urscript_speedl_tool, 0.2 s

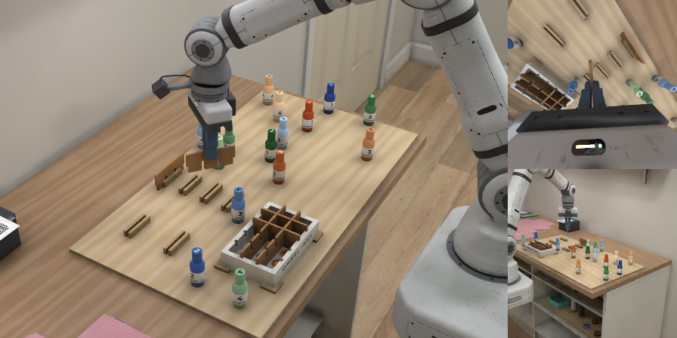R -59 756 1127, 0 100 0, -37 0 93, 3. Camera 894, 2 58 82, 100 -3 0

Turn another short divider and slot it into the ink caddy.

speedl(in_tool([-0.045, -0.145, -0.004, 0.01, 0.01, 0.72]), a=5)
rq_move(255)
